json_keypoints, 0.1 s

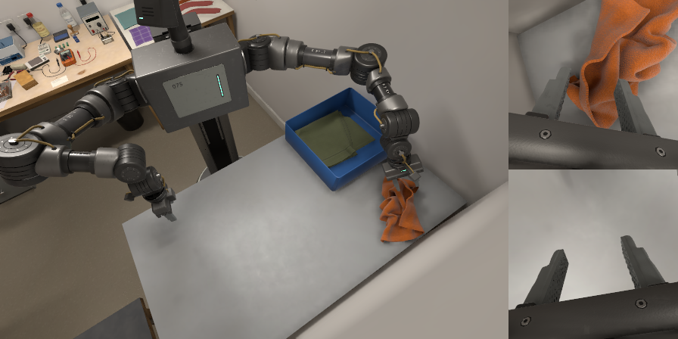R 433 -237 181, 0 0 -100, -100 2 0, 60. L 653 581 143, 39 32 -86, -28 -85 -45, 50. Camera 897 -15 996, -52 11 -85, 35 93 -9
{"right": {"points": [432.6, -237.5, 301.2, 472.9, -238.2, 181.4, 393.1, -236.5, 181.1]}, "left": {"points": [606.6, 541.6, 246.3, 643.3, 551.1, 127.2, 663.0, 610.2, 158.3]}}

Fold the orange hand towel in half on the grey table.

{"right": {"points": [432.4, -237.7, 301.2, 472.8, -238.3, 181.4, 393.0, -236.7, 181.1]}, "left": {"points": [611.2, 547.9, 244.7, 638.9, 560.6, 123.5, 668.3, 614.8, 155.9]}}
